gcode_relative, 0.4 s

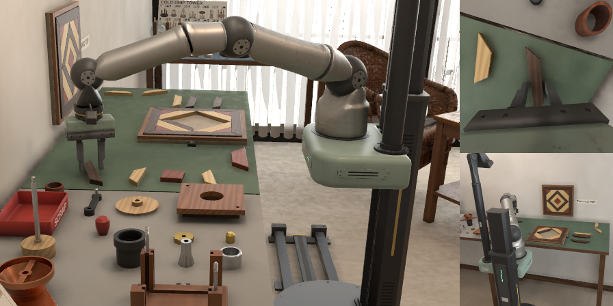R 689 284 26, 0 0 -100, 94 35 0, 35. Base. Camera 370 1724 569, -1 -94 -33, -100 0 3

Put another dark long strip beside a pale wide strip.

G91 G1 X0.2 Y0.0 Z-3.9
